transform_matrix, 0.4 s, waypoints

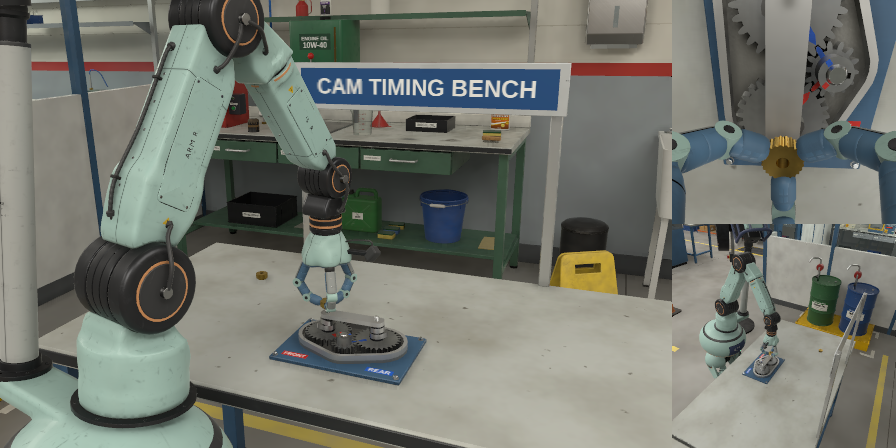R 376 -12 78, 0 0 -100, -97 25 0, 22, tips 0 -19 132, 16 9 132, -16 9 132. Base. Camera -507 -695 581, 77 57 -29, 59 -80 -2
matrix: -0.250 -0.968 -0.002 0.376 -0.968 0.250 0.003 -0.012 -0.002 0.003 -1.000 0.078; gripper: 0.022; thumb: 0.000 -0.019 0.132; index: 0.016 0.009 0.132; middle: -0.016 0.009 0.132
base: 0.000 0.000 0.000

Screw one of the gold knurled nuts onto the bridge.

matrix: -0.251 -0.968 -0.001 0.377 -0.968 0.251 0.003 -0.012 -0.002 0.002 -1.000 0.071; gripper: 0.007; thumb: 0.000 -0.005 0.122; index: -0.006 -0.003 0.114; middle: 0.005 -0.003 0.114
